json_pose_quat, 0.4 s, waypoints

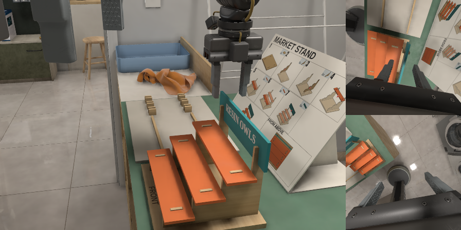R 481 -220 419, 0 0 -100, 0 -100 0, 110. L 612 195 213, 0 0 -100, 94 34 -1, 51. Camera 593 -494 473, -14 90 -42, 99 15 0
{"right": {"position": [0.481, -0.220, 0.419], "rotation": [0.000, -1.000, 0.000, 0.000], "gripper": 0.110}, "left": {"position": [0.612, 0.195, 0.213], "rotation": [0.001, -0.575, -0.818, 0.003], "gripper": 0.051}}

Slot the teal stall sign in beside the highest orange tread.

{"right": {"position": [0.480, -0.220, 0.419], "rotation": [0.000, -1.000, 0.001, 0.000]}, "left": {"position": [0.547, 0.171, 0.233], "rotation": [0.000, -0.575, -0.818, 0.002], "gripper": 0.080}}
